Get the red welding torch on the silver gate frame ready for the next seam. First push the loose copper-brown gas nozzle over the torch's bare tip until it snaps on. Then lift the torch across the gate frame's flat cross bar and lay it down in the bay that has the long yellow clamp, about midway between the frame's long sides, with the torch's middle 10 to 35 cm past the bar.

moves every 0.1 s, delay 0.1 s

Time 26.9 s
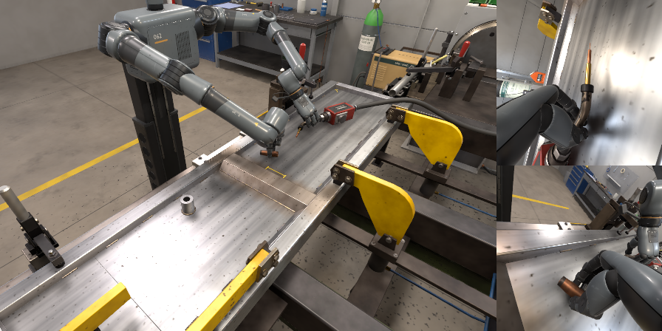C538 R524666485499600496515504599015t516529623i525561624m506560624r486543556e444588476 L572665539538588528454493588003t517464623i524448624m506443625r486441621e521579623

R498499500t501505499i500498499m500498499
R498498500t500499500i500501500m500501500
Rt500499500i500501500m500501500
Rt500498500i500502500m500502500
Rt500498500i500502500m500502500
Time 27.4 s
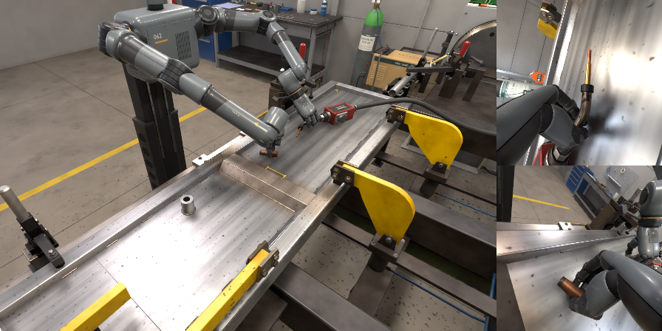C538 R524666485499600495515505599019t516527624i525562625m506562625r486543556e444587476 L572665539538588528454493588003t517465623i524448624m506443625r486441621e521579623

Rt500495500i501506500m500507500r500499502
Rt501493500i501509500m500509500r500499505
Rm500508500r500498506
R499499501t501498500r500498506
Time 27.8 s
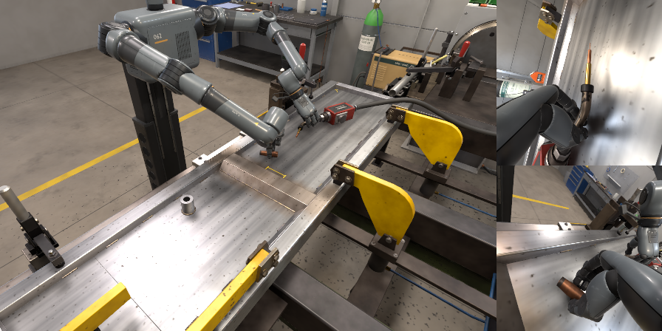C538 R524666485499600496515505599032t516521624i526570625m506570625r487542560e444587476 L572665539538588528454493588003t517465623i524448624m506443625r486441621e521579623

R499495501r500499505
R499489500r500500504
R499483500501502500500
R499482500501504500500
